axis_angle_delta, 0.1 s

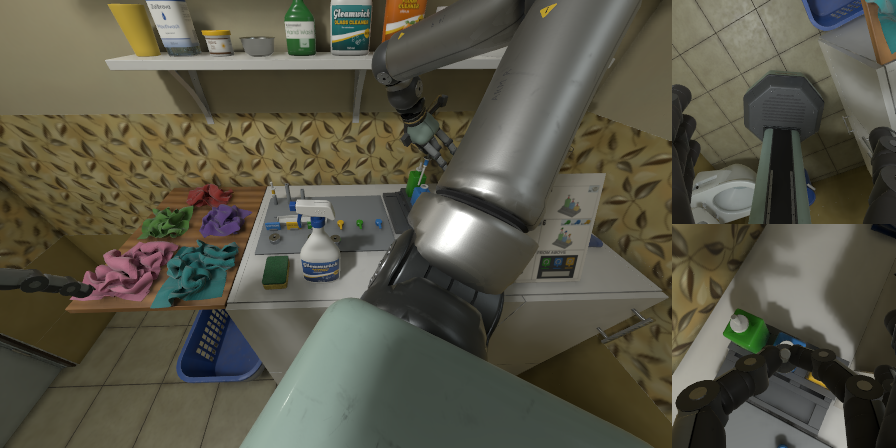R 169 -786 1106, -32 -56 -77, -88 48 2, 2, tips 0 -10 144, 23 78 145, 0 10 146, -23 78 145. L 485 29 1132, 0 0 -100, 0 -100 0, 126, tips 0 76 145, 23 -74 147, 0 -74 147, -23 -74 147. Base. Head -61 42. Camera 94 -75 1407, 36 -64 -68, -87 -49 0

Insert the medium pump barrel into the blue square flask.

right position: -0.4 -0.5 -0.1; gripper: 0.0; thumb: 0.0 1.5 -0.7; index: 0.0 0.0 0.0; middle: 0.0 -2.2 -1.1; ring: 0.0 0.0 0.0
left position: 0.0 0.0 0.0; rotation: -0.25 -0.97 0.01 0.1
base: 0.0 0.0 0.0
